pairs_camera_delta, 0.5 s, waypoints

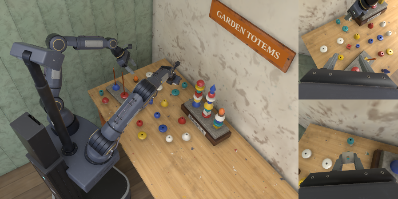R 174 -120 1789, 33 18 93, 81 44 -38, 31. L -102 -199 1729, 57 59 57, -13 75 -64, 68. Base. Camera 1428, 0 -65 -76

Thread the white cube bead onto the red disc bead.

R: position x=-104 y=-33 z=-61 rotation rx=-1.2 ry=+1.0 rz=+2.8 grip=-31 | L: position x=+21 y=+13 z=+76 rotation rx=-0.4 ry=+15.1 rz=+15.1 | base forward=+0 left=+0 turn_left=+0.0
